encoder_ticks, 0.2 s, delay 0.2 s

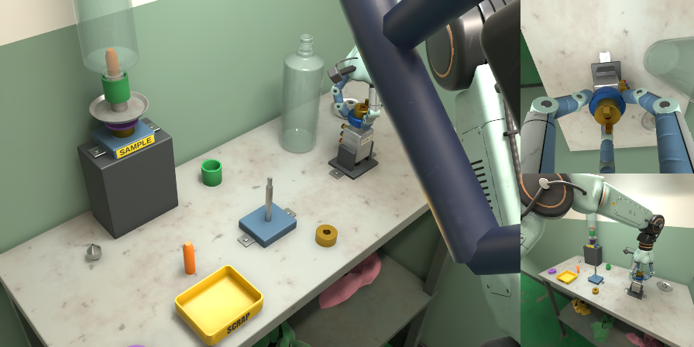R joints 45 31 70 8 72 -2, 411 -403 123, 1 0 -100, 70 -71 0, 43, tips 0 -30 146, 26 15 146, -25 14 146. Torso joints 183. Base. Camera 31 428 705, 46 -62 -64, -79 -61 3
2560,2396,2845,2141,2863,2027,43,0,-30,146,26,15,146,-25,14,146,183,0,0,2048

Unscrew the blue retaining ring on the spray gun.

2561,2396,2843,2143,2868,1395,28,0,-15,140,6,3,137,-5,4,137,183,0,0,2048
